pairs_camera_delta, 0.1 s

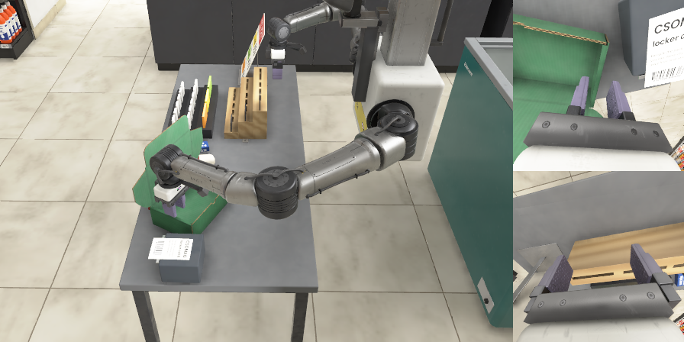R 84 -412 1947, 0 76 65, -2 65 -76, 94. L -240 106 1403, 0 76 65, -49 56 -67, 32. Base. Camera 1108, 0 -76 -65

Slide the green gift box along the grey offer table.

R: position x=+0 y=+0 z=+0 | L: position x=-1 y=+24 z=+20
